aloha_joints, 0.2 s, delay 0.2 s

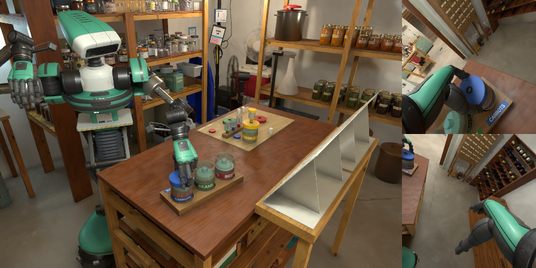R joints 99 64 -47 128 -93 109 -122, 371 -212 359, 0 0 -100, 100 0 0, 96, tips 15 -12 123, 21 106 124, 4 106 125, -13 107 122, -28 104 102. L joints 62 32 -36 73 38 -74 22, 673 258 115, 4 -2 -100, -100 -3 -3, 79, tips 19 1 125, 23 -96 127, 4 -91 125, -10 -43 56, -22 -42 51. Torso joints 285. Base. Camera 1440 75 686, -85 28 -45, 31 95 0
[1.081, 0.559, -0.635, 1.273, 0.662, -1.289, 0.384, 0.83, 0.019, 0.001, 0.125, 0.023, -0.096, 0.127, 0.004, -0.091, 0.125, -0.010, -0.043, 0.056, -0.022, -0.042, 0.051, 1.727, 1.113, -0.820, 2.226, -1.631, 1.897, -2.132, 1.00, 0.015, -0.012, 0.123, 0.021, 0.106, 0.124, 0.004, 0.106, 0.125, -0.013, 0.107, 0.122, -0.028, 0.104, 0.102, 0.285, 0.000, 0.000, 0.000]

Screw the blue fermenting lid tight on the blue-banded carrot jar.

[1.082, 0.557, -0.635, 1.275, 0.652, -1.291, 0.395, 0.67, 0.019, -0.053, 0.115, 0.023, -0.075, 0.129, 0.006, -0.068, 0.121, -0.011, -0.043, 0.056, -0.021, -0.041, 0.052, 1.728, 1.111, -0.821, 2.222, -1.632, 1.898, -2.134, 1.00, 0.015, -0.012, 0.123, 0.021, 0.106, 0.124, 0.004, 0.106, 0.125, -0.013, 0.107, 0.122, -0.028, 0.104, 0.102, 0.284, 0.000, 0.000, 0.000]
